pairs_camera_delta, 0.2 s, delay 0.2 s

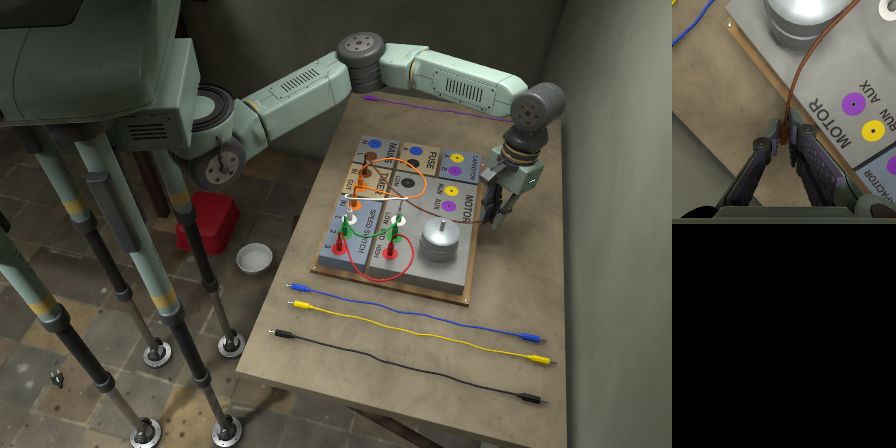R 310 -12 1031, -10 74 66, -58 -59 57, 11. Base. Camera 845, 0 -65 -76

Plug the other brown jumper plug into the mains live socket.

position x=-44 y=-92 z=-25 rotation rx=-11.4 ry=-7.0 rz=-1.9 grip=-11 | base forward=+0 left=+0 turn_left=+0.0
